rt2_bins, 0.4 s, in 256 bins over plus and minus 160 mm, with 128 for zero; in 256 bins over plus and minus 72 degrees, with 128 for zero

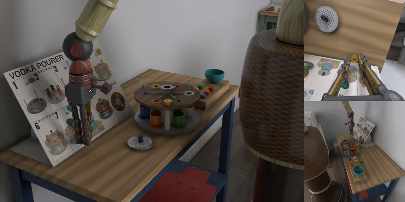R 606 318 881, 0 0 -100, -8 100 0, 25. Camera 37 1176 1448, 35 -84 -41, -93 -38 -1

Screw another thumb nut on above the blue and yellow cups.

0 121 90 168 128 128 181 213
